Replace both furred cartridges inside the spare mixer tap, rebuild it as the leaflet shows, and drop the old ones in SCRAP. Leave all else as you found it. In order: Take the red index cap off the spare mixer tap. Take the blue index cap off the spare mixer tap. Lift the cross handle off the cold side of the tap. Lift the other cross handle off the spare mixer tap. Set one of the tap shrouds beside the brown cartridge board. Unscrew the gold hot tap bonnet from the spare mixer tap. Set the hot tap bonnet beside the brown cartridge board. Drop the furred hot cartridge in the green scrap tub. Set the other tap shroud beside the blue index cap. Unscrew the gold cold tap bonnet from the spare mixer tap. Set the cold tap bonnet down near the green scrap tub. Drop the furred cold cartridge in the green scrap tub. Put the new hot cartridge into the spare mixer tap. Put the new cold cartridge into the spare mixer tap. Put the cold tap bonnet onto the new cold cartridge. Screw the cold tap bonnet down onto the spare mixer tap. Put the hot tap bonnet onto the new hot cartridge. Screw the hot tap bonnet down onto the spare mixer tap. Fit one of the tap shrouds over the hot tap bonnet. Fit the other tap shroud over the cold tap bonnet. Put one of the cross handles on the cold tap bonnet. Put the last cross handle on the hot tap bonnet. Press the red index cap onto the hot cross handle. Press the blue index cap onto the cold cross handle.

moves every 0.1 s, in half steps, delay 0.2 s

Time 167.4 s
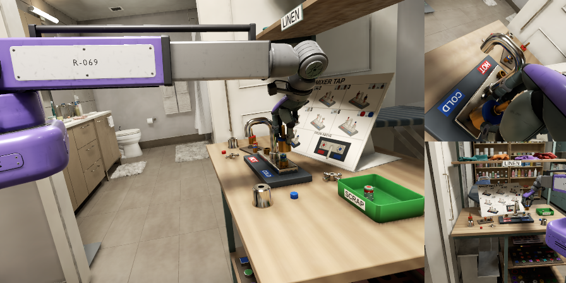C513 R545549422500600500482500598027t515525621i524567623m506567623r492529564l483531556e530496394

R504526397500540500500
R504532393500540498500
R505538390500542498500
R504540393498540500500
R504542398498540500500
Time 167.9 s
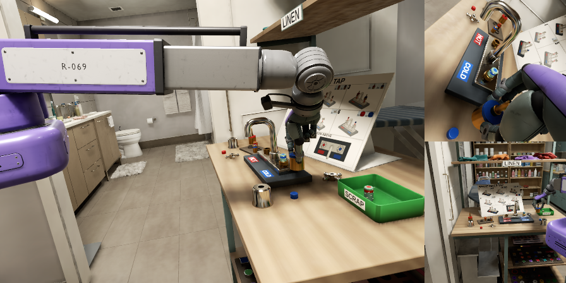C513 R546557395500600501519499598027t515525621i524567623m506567623r492529564l483531556e520503369

R504540411498540500500
R504538423498540498500
R502534441498540500500
R500528458500538500500
R499524478500528498500
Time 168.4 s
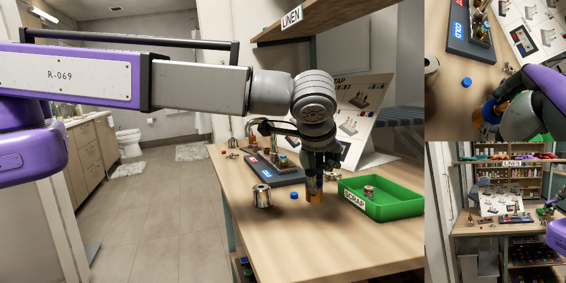C513 R547566376500600500548500587027t515525621i524567623m506567623r492529564l483531556e514510355

R499520490498516498500t501515496i499491498m500492497r500500499
R498512500t500505499i500497499m500497499l500500501
R500506502t500499500i500501500m500501500r499500500l499500500
R500500500500500500500r499500500l501500500
Ri499501500m500501500r500500499l501500500
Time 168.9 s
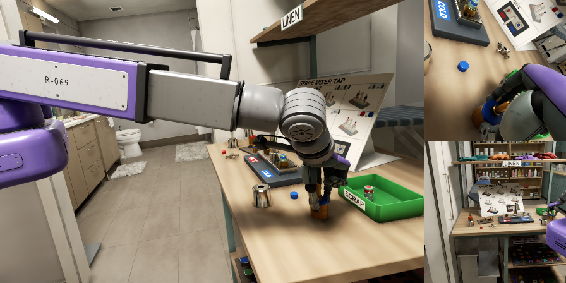C513 R548571371500600500563500578029t514524622i524568623m506567623r492529564l482531557e509515353

R498498500t500500499i500501500m500501500r501500500l501500500
Rt500498500i500503500m500503500
Rt500493500i500508500m500508500r500500503l500500502
Rt501489500i500510500m500511500l500500508
Rt501493500r499501509l500500507
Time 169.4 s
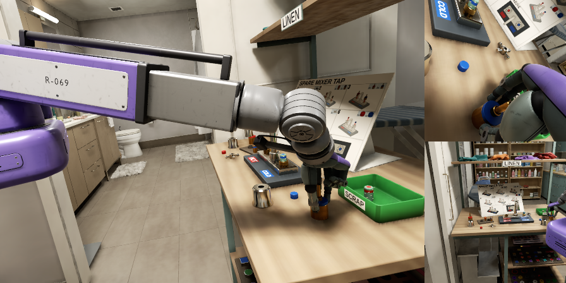C513 R548571371500600500563500578036t514521621i524572623m506572623r492529565l483531557e509515353

Rt500498500m501504500l500501509
Rr499501504
Rr500501503l500501505
R500492500r500501503l500502504
R500484500r500501503l500501502
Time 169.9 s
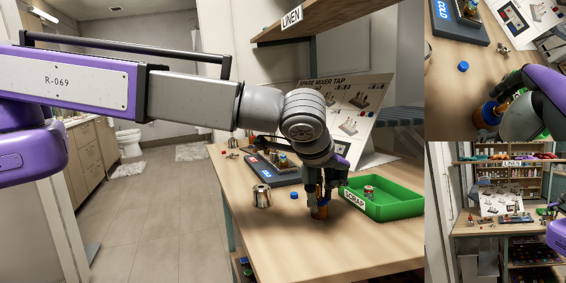C513 R548571372500600500563500578050t515515622i524580623m507580623r491530575l482531567e509515353

R498460500l500501502
R498434502i500498500m500499500l500500502
R498408516t500503500i500494500m500495500
R497398537t500507500
R494404563t500509500i500495500m500495500
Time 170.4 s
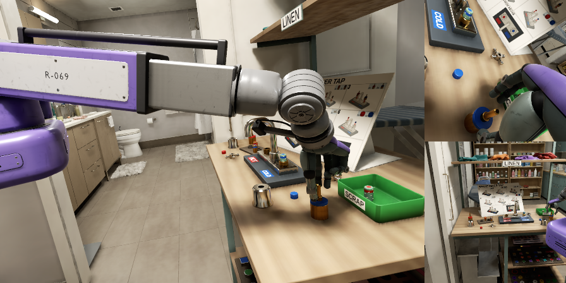C513 R548560373500600500563500578047t515516622i524578623m507578623r491531578l482532570e509505354

R494422588t500502500i500496500m500495500
R492450608
R494472618t500502500
R492492622i500499500
R492504622t501500500
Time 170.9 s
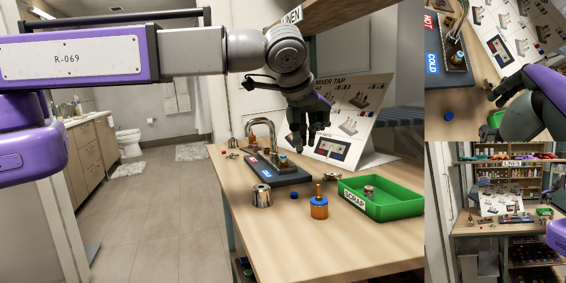C513 R546543394500600499563501578035t515521622i524571623m507571623r491531578l482532570e507491372

R492516620t500501500
R492524618t501506499i499497500m500496499r500500499l501500500
R492528602t500501500i500501500m499500500r499500500
R493530580i500501500m500501500r499500500
R496520545t500498501r500500499l500501501
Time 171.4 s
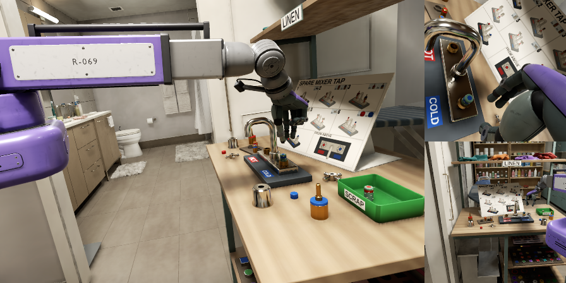C513 R545547420500600499563501578029t515525621i523569623m506569622r491531578l482532570e506493391

R498508518r501500500
hold
hold
hold
hold
Rr499500499
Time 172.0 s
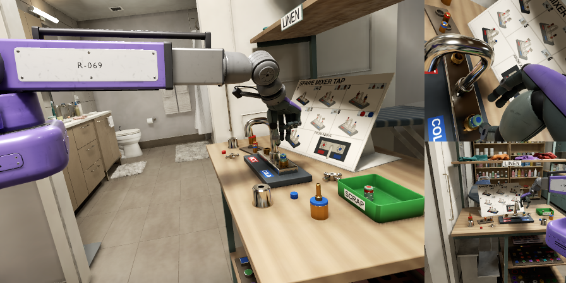C513 R545550429500600500563500578032t515524622i524571623m506571623r492532579l482533571e506497400

R500500498
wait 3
R500518498
R500536498
R500548498
R500546498t500503500i500499500m500499500
R498538498t500506500i500495500m500496500
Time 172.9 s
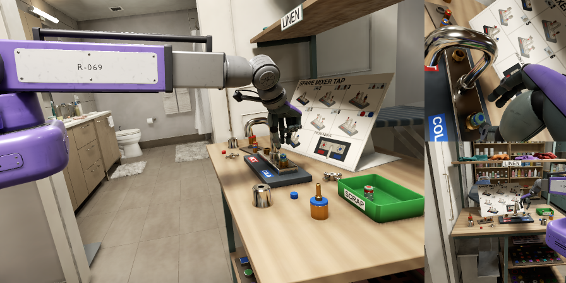C513 R545555429500600500563500578032t515524622i524571623m506571623r491532578l481533571e506502400

R498526498
R498514500t500505500i500495500m500496500
R500504500t500505500i500495500m500496500
Rt500505500i500495500m500496500
Rt500505499i500495499m500496500
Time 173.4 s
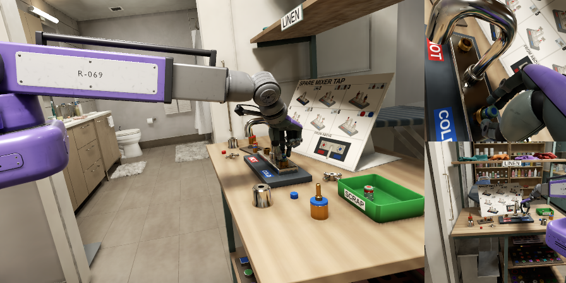C513 R545562429500600500563500578021t515530622i524566623m506567623r491532578l481533571e506507400

Rt499504500i500495499m500496500
Rt500499499m500496500
Rt500500499i500503501m500499500
R500490498t501505498i499502500m500499499l501500499
R500478498t501511497i499499500m500498499r500499496l501499497
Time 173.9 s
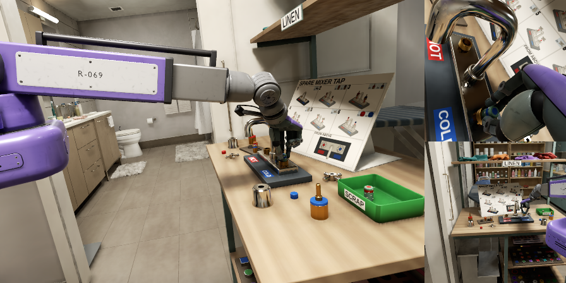C513 R545562429500600500563500578013t515533622i524560622m506562623r491532578l481533571e506507400

R509468481t501509497l502499496
R529468450t500507498i500496499m500496498r500499496l502499496
R548476419i499495499m499495498r500499496l502500496
R559486401r500499496l502500496
R564492394i499496499r500499496l501499496
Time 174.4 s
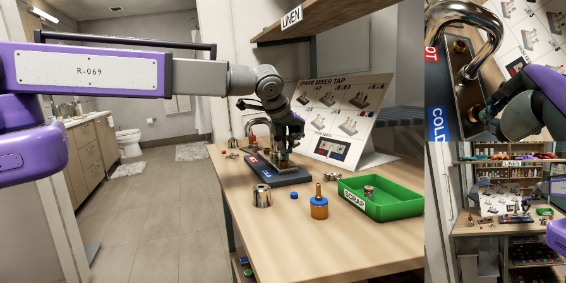C513 R548557423500600500563500578011t516536621i524562623m507562623r491531575l483531566e511502393

R566496392t500508497m500495498r500499496l501499496
R564498392t501509497i500495499r500499496l500499496
R564500392t501510497m500494498r500499496
R564502394r500499496l500500498
R566504394i499494499m500493498r500500496
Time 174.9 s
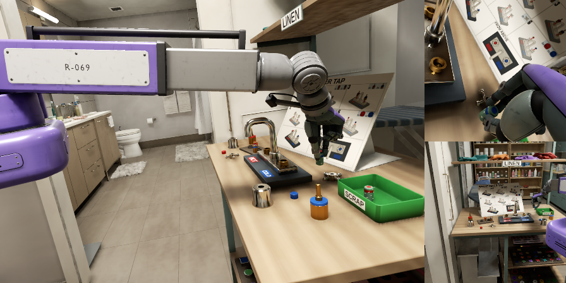C513 R564556397500600501563500578011t515536621i524561623m506562622r491529569l483530559e526502372

R560506403t501511496i499495499r500500496l501501499
R550508419
R533508445
R514504472
Rr500500497
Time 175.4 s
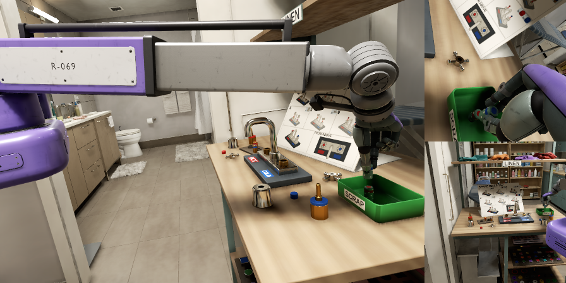C513 R578558374500600500563500578010t515536622i524560622m506561623r492528566l483531557e540504353

hold
hold
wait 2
R498496502
hold
hold
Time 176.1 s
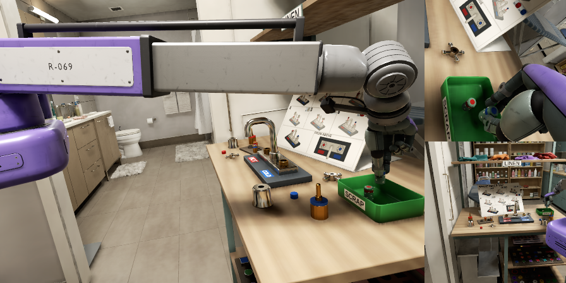C513 R579558372500600500563500578010t515536622i524560622m506561623r492528565l483531556e540504352

R498498500
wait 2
R501524504
R503548506
R503560504
R500552502t501508497i499497499m500495498
